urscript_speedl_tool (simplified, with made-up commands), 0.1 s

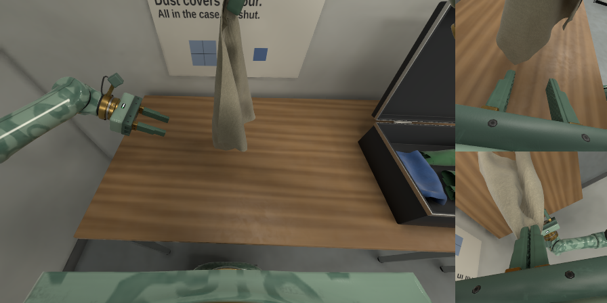R 14 83 344, -40 92 0, -26 -11 -96, 2. L -192 370 360, 87 50 2, 2 -1 -100, 45. Base. Head 0 54. Camera 547, 0 81 58, 100 0 0

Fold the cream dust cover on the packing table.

right: speedl(in_tool([0.004, -0.002, 0.000, 0.03, 0.02, -0.67]), a=5)
right: rq_move(255)
left: speedl(in_tool([0.000, 0.000, 0.000, 0.00, 0.00, 0.00]), a=5)
left: rq_move(151)
set_base([0.000, 0.000, 0.00])
set_head([0.00, 0.00])
